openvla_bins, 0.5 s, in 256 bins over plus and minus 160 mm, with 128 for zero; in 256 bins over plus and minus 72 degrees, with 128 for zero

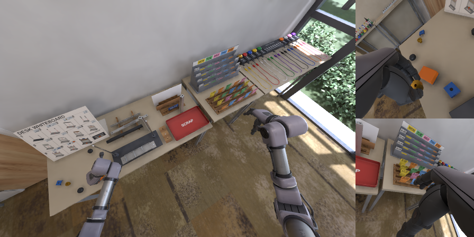R 400 25 659, 0 45 89, 0 -89 45, 96, tips 15 -12 123, 26 105 124, 5 106 125, -16 106 122, -40 102 103. L -492 359 761, 0 45 89, 90 -38 20, 17, tips 14 -31 124, 22 -62 125, 5 -63 125, -12 -43 56, -28 -40 51. Base. Head 0 63. Camera 950, 0 -45 -89

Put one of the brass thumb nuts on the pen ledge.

128 128 128 128 128 128 255 128 128 128 128 128 128 128 128 128 128 128 128 128 128 128 161 104 150 127 111 95 4 129 128 127 128 128 128 128 128 127 128 128 128 128 128 128 128 128 128 128 128
